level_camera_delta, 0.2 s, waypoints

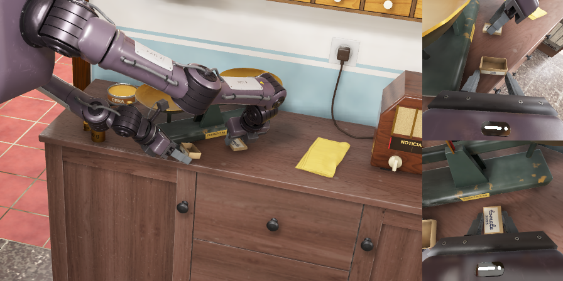R 136 988 1758, -24 78 58, 93 0 38, 42. L -19 991 1667, 69 63 35, 45 0 -89, 58. Camera 1010, 3 49 87, 100 -6 0

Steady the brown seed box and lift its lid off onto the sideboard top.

R500505500500500500511 L500499499500500500497
